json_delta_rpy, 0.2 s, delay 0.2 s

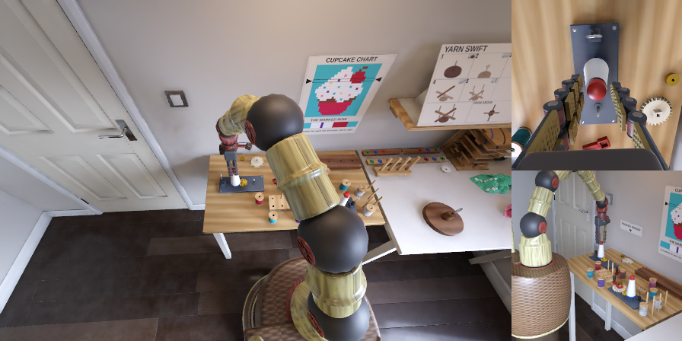R 639 222 158, 1 0 -100, 100 -7 1, 37. Base. Camera 51 186 977, 57 -7 -82, -12 -99 0

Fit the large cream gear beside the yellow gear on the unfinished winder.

{"arm": {"position": {"x": 10.2, "y": -10.1, "z": 19.4}, "rotation": {"roll": -0.1, "pitch": 0.0, "yaw": 0.4}}}
